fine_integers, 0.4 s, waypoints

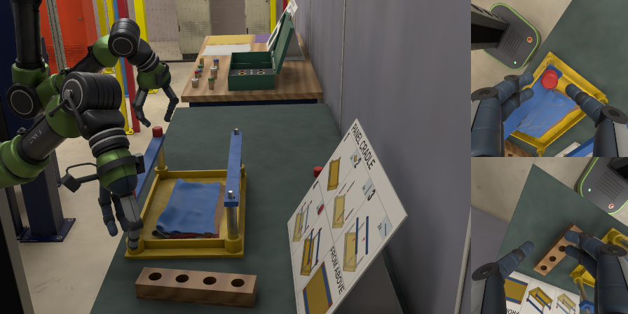R 421 -385 198, 0 0 -100, -59 81 0, 41, tips 0 -30 145, 12 29 147, -12 29 146. L 357 209 190, -4 -1 -100, 84 54 -4, 44, tips 0 31 145, 12 -30 147, -12 -29 146. Base. Camera 671 -1145 668, -7 91 -40, 100 6 -4
42132,-38490,19758,-9699,29834,6,4141,0,-2987,14538,1151,2863,14674,-1152,2867,14635,35656,20870,18964,-14840,-27318,385,4362,0,3104,14533,1151,-2994,14679,-1152,-2943,14620,0,0,0

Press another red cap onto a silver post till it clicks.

42131,-38485,19759,-9698,29831,9,4184,0,-2942,14553,1151,2898,14681,-1151,2877,14628,36020,20849,19340,-14831,-27288,408,4350,0,3113,14528,1152,-2984,14685,-1151,-2877,14612,-1,1,0
